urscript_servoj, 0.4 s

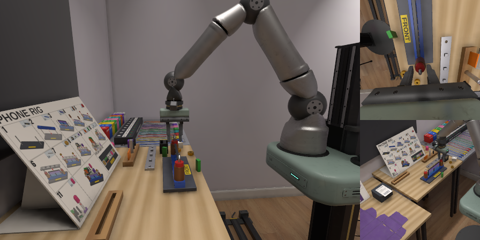R joints 12 26 -1 111 1 42 -104, 501 -109 897, 0 0 -100, 100 0 0, 34. Torso joints 485. Base. Camera 548 654 1129, -9 -98 -20, -100 9 -1
servoj([0.2096, 0.4549, -0.0258, 1.9439, 0.0134, 0.7393, -1.8109])
rq_move(176)
set_torso([0.485])
set_base([0.000, 0.000, 0.0000])

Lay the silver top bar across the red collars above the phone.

servoj([0.2263, 0.4481, -0.0232, 1.8189, 0.0100, 0.8707, -1.8216])
rq_move(153)
